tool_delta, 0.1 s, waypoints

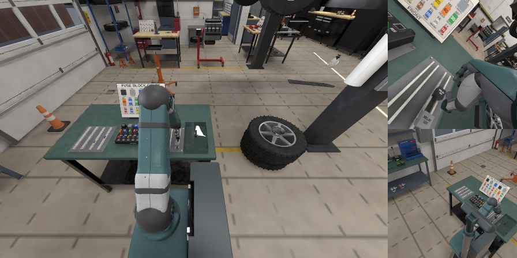R -128 727 657, 0 100 0, 1 0 100, 21, tips 17 22 107, 17 72 107, 6 44 74. Base. Head -90 47. Camera 817, 0 73 69, 100 0 0

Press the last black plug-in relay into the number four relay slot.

R500500500500500500500t500500500i500500500m500500500 B500500500 E503499
